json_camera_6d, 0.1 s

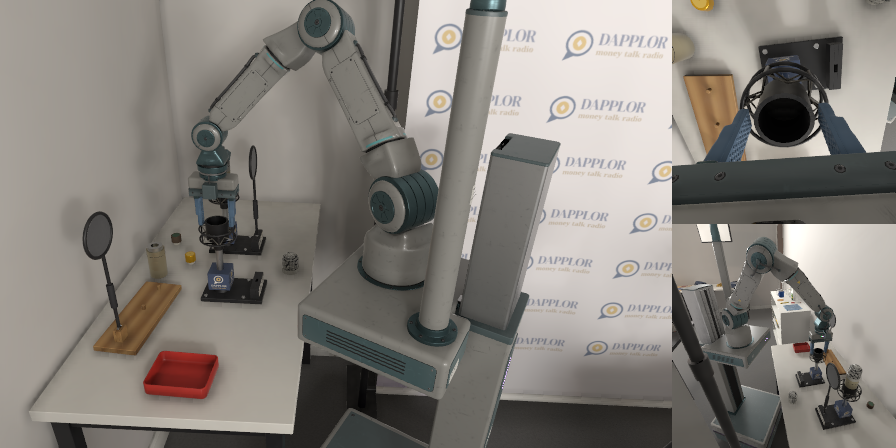R -299 -9 1212, -5 89 46, 100 6 -2, 66. Base. Camera 786, 4 -88 -47
{"arm": {"position": [-0.299, -0.009, 1.212], "rotation": [0.045, -0.459, 0.887, 0.998, 0.061, -0.019], "gripper": 0.066}, "base": [0.000, 0.000, 0.000]}

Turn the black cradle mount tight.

{"arm": {"position": [-0.298, -0.009, 1.212], "rotation": [-0.413, -0.435, 0.800, 0.910, -0.156, 0.385], "gripper": 0.066}, "base": [0.000, 0.000, 0.000]}
